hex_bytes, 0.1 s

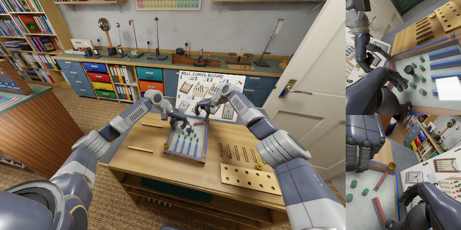R 179 485 564, -1 100 -1, -70 0 71, 45, tips 31 13 124, 24 73 125, 6 73 125, -10 40 66, -22 39 60. L 29 489 466, 0 100 0, -97 0 -24, 29, tips 15 -27 123, 23 -70 125, 6 -71 125, -10 -40 63, -21 -39 57. Base. Camera 563, 0 65 76, 100 0 0

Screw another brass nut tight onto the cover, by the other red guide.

7F179F80B800800800A647F98217FB8008008008008008008008008008008008007FB800803800800800A9A800800800800800800800800800800800800800800800800800800
